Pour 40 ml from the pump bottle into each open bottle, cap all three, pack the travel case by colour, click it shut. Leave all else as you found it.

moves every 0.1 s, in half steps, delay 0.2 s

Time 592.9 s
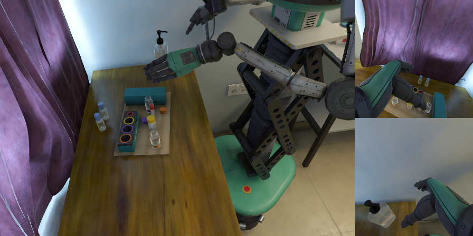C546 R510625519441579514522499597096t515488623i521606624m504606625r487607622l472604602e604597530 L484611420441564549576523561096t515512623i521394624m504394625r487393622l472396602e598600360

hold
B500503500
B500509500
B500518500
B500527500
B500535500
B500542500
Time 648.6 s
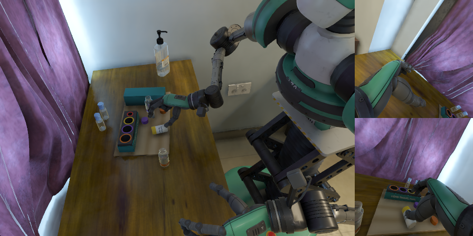C546 R476661410442581491420446528054t514512624i524581626m506581625r490540565l478539559e545629490 L508626308426531560563501578091t515506624i521400625m504400625r488399622l472400605e633653312

R472486563557468468500
R472488563557468468500
R473490561557468468500
R474490557554470469500
R478492548544476475500
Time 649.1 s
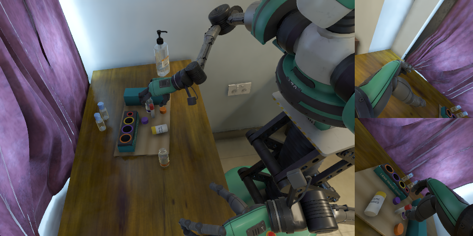C546 R469658429463589526408468477054t514512624i524581626m506581625r490540566l478539559e543611500 L508626308426531560563501578091t515506624i521400625m504400625r488399622l472400605e633653312

R486496536532482482500
R493498519517490490500
R498498508507496498500
hold
R501500498500500500500
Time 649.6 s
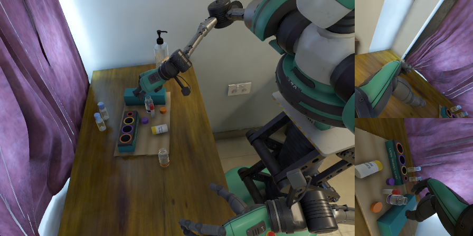C546 R464656441473582550412500453054t514512624i524581626m506581625r490540566l478539559e542606501 L508626308426531560563501578091t515506624i521400625m504400625r488399622l472400605e633653312

R501500498
R500502500t501501500
R497518503t501505500i500498500m500497500r500500499
R495536505t500502500m500498500r500501500
R494546507t500505500i500497500m500497500
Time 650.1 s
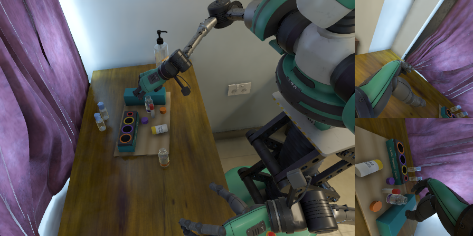C546 R464656441473582551412500453054t515512624i524581626m506581625r490540566l478539559e542606501 L508626308426531560563501578091t515506624i521400625m504400625r488399622l472400605e633653312

R493548509t500499500i500499500m501500500r500500501
R495542509
R498534508i500501500m500501500
R499518504
hold
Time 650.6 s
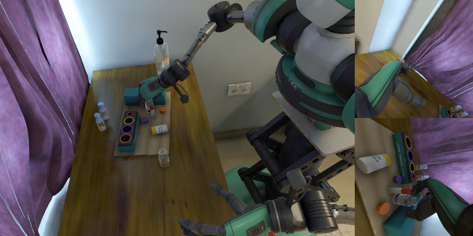C546 R463668443473582551412500453049t515515624i524579626m507579625r490540566l478539559e542610500 L508626308426531560563501578091t515506624i521400625m504400625r488399622l472400605e633653312

hold
Rt500503500i500497500m500497500
Rt500505500i500495500m500495500
Rt500505500i500495500m500495500
Rt500505500i500494500m500495500
Rt500504500i500494500m500495500
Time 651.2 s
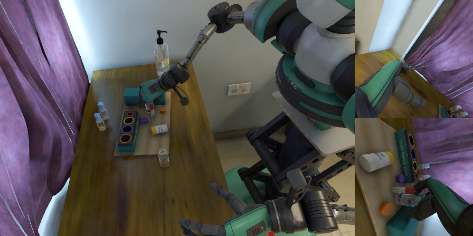C546 R462670443473582551412500453044t515517624i524576626m506576625r490540566l478539559e542610500 L508626308426531560563501578091t515506624i521400625m504400625r488399622l472400605e633653312

Rt500504500i500494500m500495500
Rt500504500i500494500m500495500
Rt500504500i500494500m500495500
Rt500499500i500499500m500495500
Rm500495500
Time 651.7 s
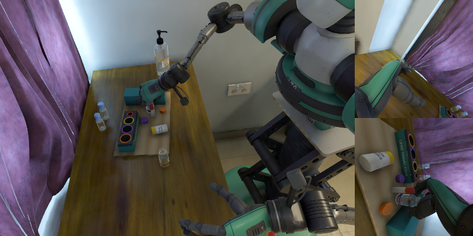C546 R462670443473582551412500453031t515522625i524568626m506568625r490540566l478539559e542610500 L508626308426531560563501578091t515506624i521400625m504400625r488399622l472400605e633653312

Rt500503499i500497499m500499499
Rt501510499i499494499m500498499r500500499
Rt501515497i499492498m500497498r500500497l501500497
Rt501513498
Rm500495498r500500497
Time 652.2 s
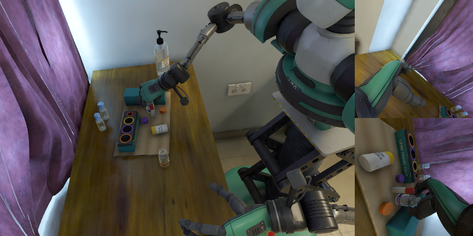C546 R462670443473582551412500453029t515523625i524567626m506565625r490540566l478539559e542610500 L508626308426531560563501578091t515506624i521400625m504400625r488399622l472400605e633653312

Ri499492498r500500497l501500498
Rt501512497r500500497l500500498
Rt501513497r500500497l500500498
Rr500500497l500500498
Rl500501498
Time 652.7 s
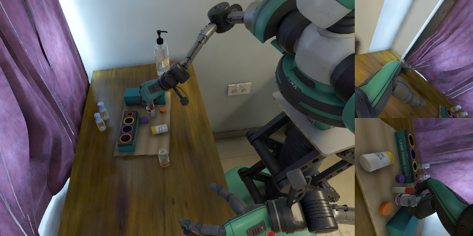C546 R462670443473582551412500453027t515523624i524566626m506565625r490540561l479540555e542610500 L508626308426531560563501578091t515506624i521400625m504400625r488399622l472400605e633653312

Rr500501497l500501498
hold
hold
Rr499501499l500501499
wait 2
R499496502r500502499
R499472502
R498444499
R499418498e497466510
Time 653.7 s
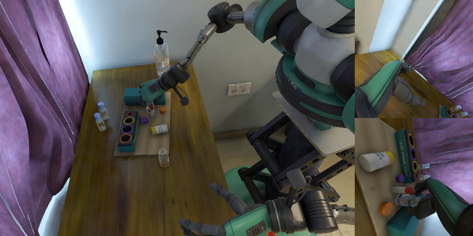C546 R462670443473582551412500453027t515524624i524566626m506565625r490542556l478542551e542610500 L508626308426531560563501578091t515506624i521400625m504400625r488399622l472400605e633653312

R503404497
R516406480
R530420459t502513497i498491498
R545450436t503515497
R558480419t503516496i498490497m500494498
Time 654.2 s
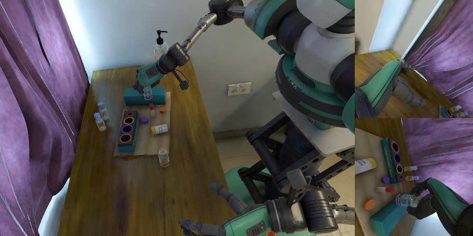C546 R464649441472582550412499453027t515524624i524566626m506565625r490543556l478542551e542603502 L508626308426531560563501578091t515506624i521400625m504400625r488399622l472400605e633653312

R564496412
R564500412e453548437
R564504412t501515496m500495498e451546428
R563510414
R561522415
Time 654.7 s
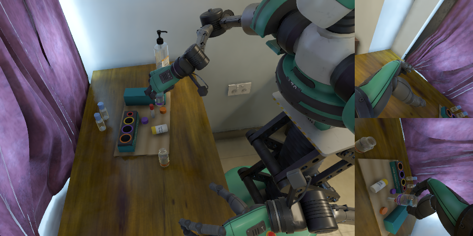C546 R479642421472582550412499453027t516524624i524567626m506564625r490543556l478542551e532613490 L508626308426531560563501578091t515506624i521400625m504400625r488399622l472400605e633653312

R557538420502500501500
R553556428
R549566435
R543570441
R539570451e508532455
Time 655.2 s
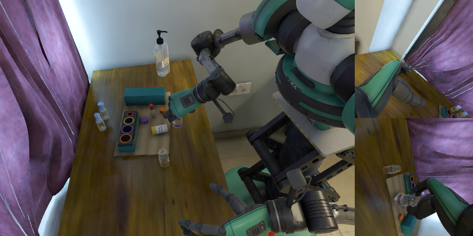C546 R495651399473581551412500453027t516524624i524567626m506564625r490543556l478542551e524626469 L508626308426531560563501578091t515506624i521400625m504400625r488399622l472400605e633653312

R523560469
R510546488
R502526499
hold
hold
